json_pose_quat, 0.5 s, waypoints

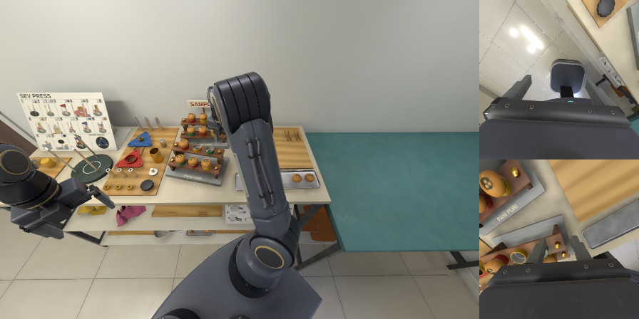R 493 -355 156, 0 1 -100, -92 -40 0, 51. L 420 148 250, 0 0 -100, 0 -100 0, 110. Base. Head -41 50. Camera 31 -51 687, 48 -42 -77, -66 -75 0
{"right": {"position": [0.493, -0.355, 0.156], "rotation": [0.002, -0.836, 0.549, 0.002], "gripper": 0.051}, "left": {"position": [0.420, 0.148, 0.250], "rotation": [0.000, 1.000, 0.000, -0.001], "gripper": 0.110}, "base": [0.000, 0.000, 0.000], "head": [-0.716, 0.874]}

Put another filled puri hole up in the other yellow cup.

{"right": {"position": [0.401, -0.435, 0.132], "rotation": [0.001, -0.825, 0.565, 0.003], "gripper": 0.054}}
